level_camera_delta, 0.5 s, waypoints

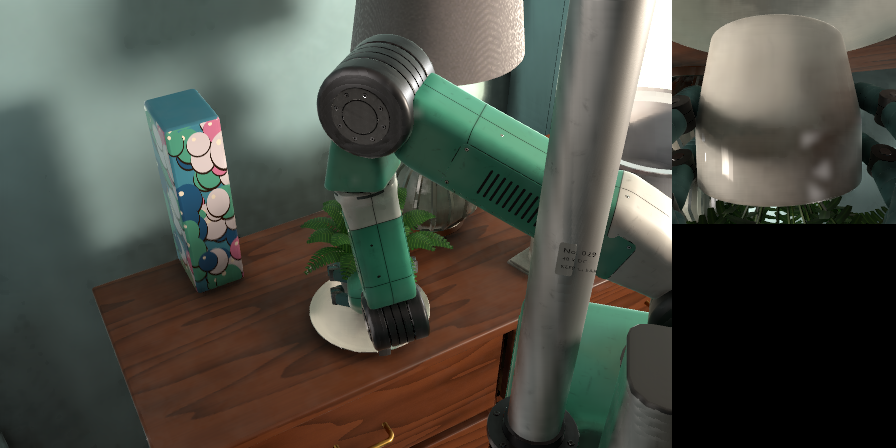R 21 762 879, -10 48 87, -99 0 -11, 88, tips 19 -55 147, 18 49 147, -18 52 147, -18 -59 147. Camera 854, -3 60 80, 100 4 0

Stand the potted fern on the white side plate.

R500518500500500500485t500529498i500458492m500456493r500546496
